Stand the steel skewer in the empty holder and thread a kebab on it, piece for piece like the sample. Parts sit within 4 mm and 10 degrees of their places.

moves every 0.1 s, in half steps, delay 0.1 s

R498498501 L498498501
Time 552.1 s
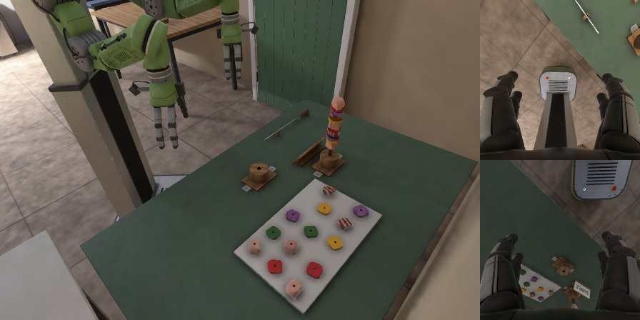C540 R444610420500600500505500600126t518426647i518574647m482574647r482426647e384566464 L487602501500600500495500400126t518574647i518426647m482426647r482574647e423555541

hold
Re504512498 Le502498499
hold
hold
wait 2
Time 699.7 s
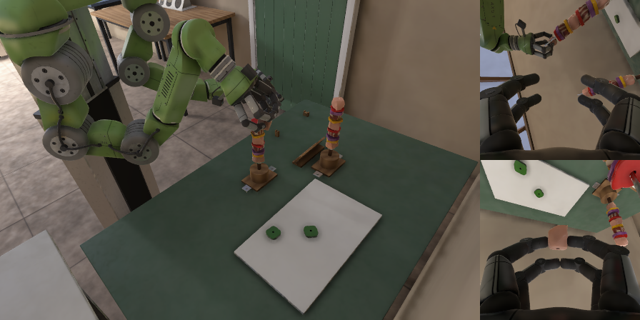C540 R512592397567571477532500595022t518479631i518516631m482507628r482493628e425609405 L515612467515472405560579487060t518538639i518462638m482462638r482538639e434617500

R493472555501462499500
R490474555503462500500t501505497
R489478553501462501500
R489484550500466500500
R488490546501470499500
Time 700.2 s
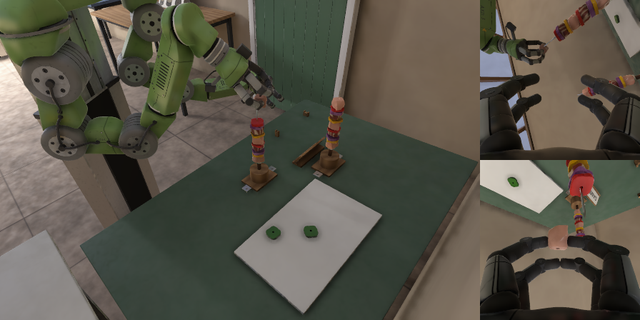C540 R510585412570571501499500600022t519479631i518516631m482507628r482493628e425605405 L515612467515472405560579487060t518538639i518462638m482462638r482538639e434617500

R488498535501476499500
R489506524500482500500
R492508512500490500500
R495502507
hold
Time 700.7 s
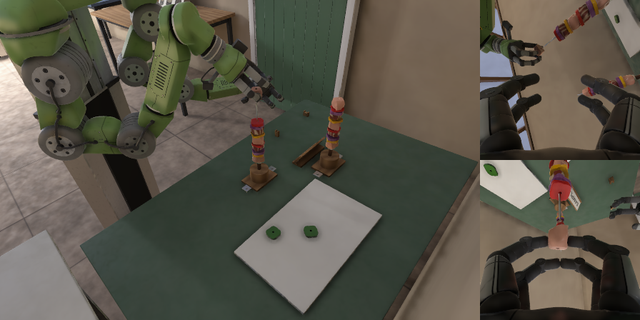C540 R508585421569571514480500598022t519479631i518516631m482507628r482493628e423605406 L515612467515472405560579487060t518538639i518462638m482462638r482538639e434617500

hold
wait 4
R499510499
R499520499
R497524500i501493497
R497524500
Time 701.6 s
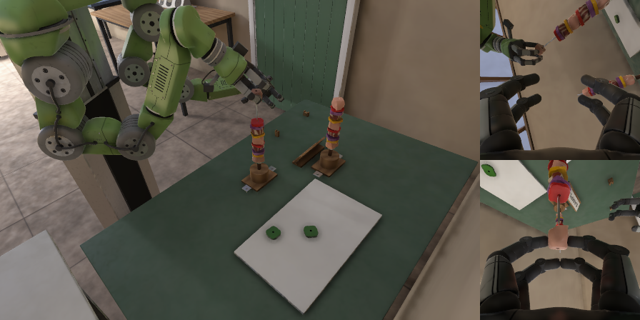C540 R508588421569571514480500598022t519479631i518516631m482507628r482493628e422607405 L515612467515472405560579487060t518538639i518462638m482462638r482538639e434617500

R497528500
R499534499
R499546499
R497554500i501493497
R497546500i501493497
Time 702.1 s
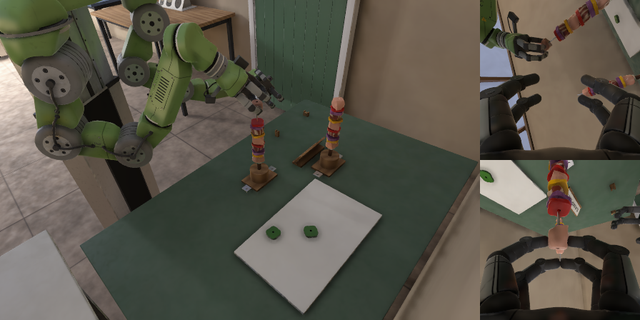C540 R508596421569571514480500598022t519479631i518516631m482507628r482493628e419612405 L515612467515472405560579487060t518538639i518462638m482462638r482538639e434617500

R497530500i501493497
R497514500i501493497
Ri502493497
Ri502493497
Ri502493497
Rt500504498i501494498
Rt500501499i500498499
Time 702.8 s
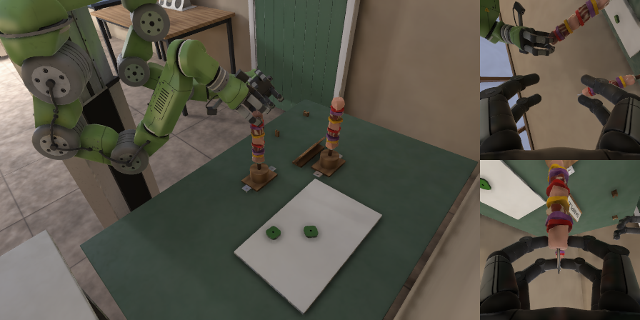C540 R508603421569571514480500598022t519479631i518516631m482507628r482493628e415617404 L515612467515472405560579487060t518538639i518462638m482462638r482538639e434617500

Rt500499500i500501500m500501500r500499500
Rt500499500m500502500r500498500
Rt500498500i500502500m500503500r500497500
Rt500498499i500502499m500503500r500497500
Rt500495500i500505499m500508501r500492501
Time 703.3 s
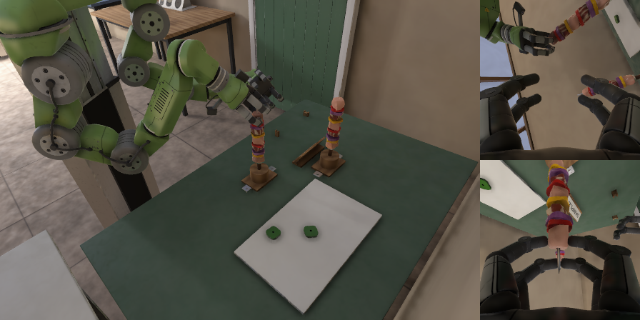C540 R508603421569571514480500598027t519476631i518519631m482509628r482490628e415617404 L515612467515472405560579487060t518538639i518462638m482462638r482538639e434617500

Rt500492501i500510500m500517502r500484502
Rt500491502i500512500m500520502r500481502
Rt499495500i500509500
Rt499499499r500491501
hold
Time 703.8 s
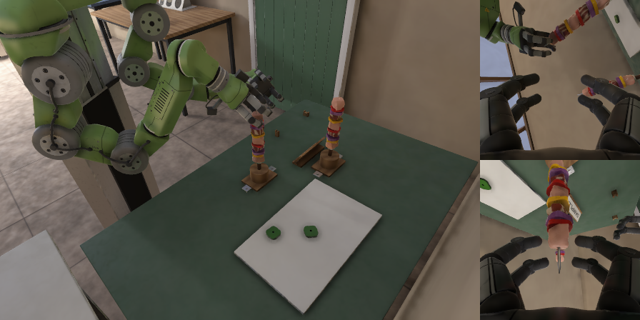C540 R508603421569571514480500598047t519467632i518530631m482528630r482473630e415617404 L515612467515472405560579487060t518538639i518462638m482462638r482538639e434617500

R494498497
R473494492500496503500t500501500
R450488481500492506500
R439478445498488510500
R442474407497484511500
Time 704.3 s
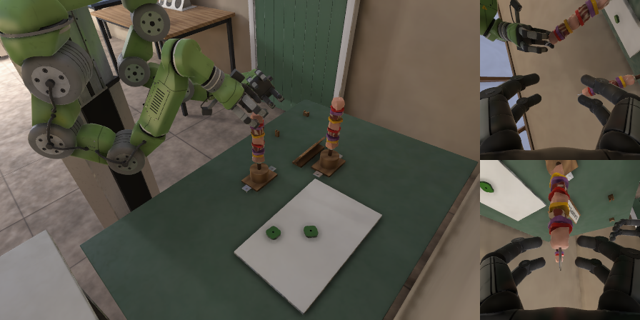C540 R503602419567572516477500597048t518468631i518532631m482531630r482469631e412616403 L515612467515472405560579486060t518538639i518462638m482462638r482538639e434617500

R467476375497482508500
R495482364500482503500e522468459
R509490370503480497500e535484449
R508500387503478492500
R501508418502482490500
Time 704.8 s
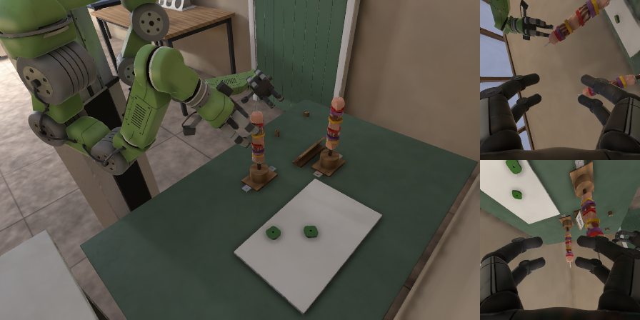C540 R497597391561575526461499592047t518468631i518532631m482531630r482469631e413608394 L515612467515472405560579487060t518538639i518462638m482462638r482538639e434616500

R497508449502486490500
R495504477
hold
hold
hold
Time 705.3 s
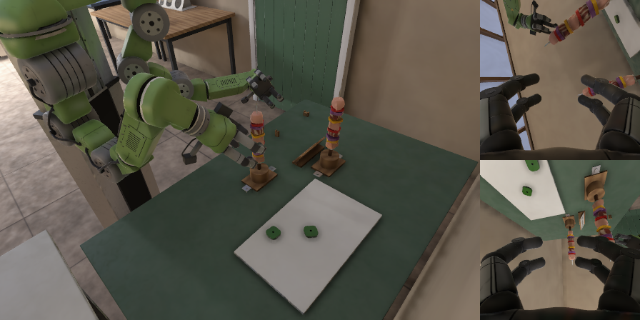C540 R498599378562571534451500587047t518468631i518532631m482531630r482469631e414609388 L514612467515472405560579487060t518538639i518462638m482462638r482538639e434616500

hold
hold
hold
hold
hold
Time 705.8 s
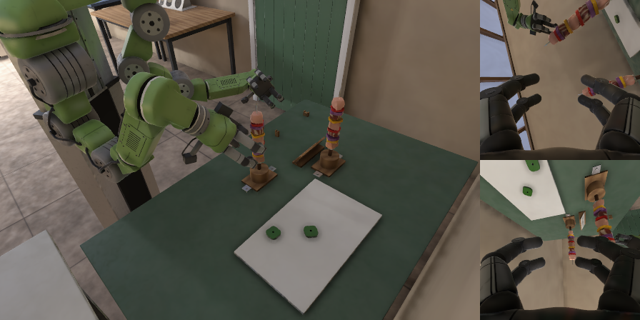C540 R498599378562571534452500588047t518468631i518532631m482531630r482469631e414609388 L515612467515472405560579487060t518538639i518462638m482462638r482538639e434616500

hold
hold
hold
hold
hold
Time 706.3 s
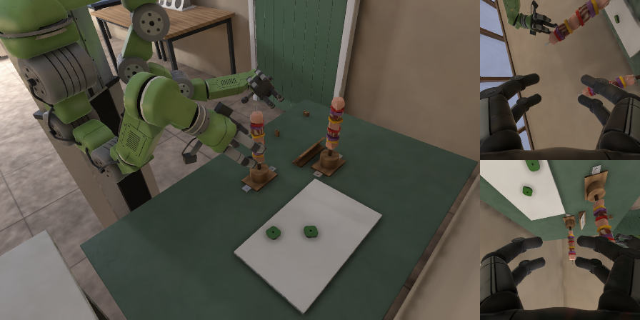C540 R498599378562571534452500588047t518468631i518532631m482531630r482469631e414609388 L515612467515472405560579487060t518538639i518462638m482462638r482538639e434616500

done
